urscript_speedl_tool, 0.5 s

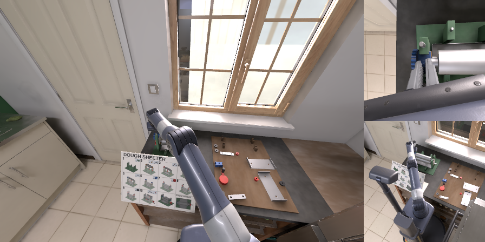R -182 621 662, -7 94 34, 98 0 19, 9. Base. Camera 798, 0 61 79, 100 0 0

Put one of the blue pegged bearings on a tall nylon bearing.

speedl(in_tool([0.003, -0.001, -0.009, 0.00, 0.00, 0.00]), a=5)
rq_move(221)
set_base([0.000, 0.000, 0.000])
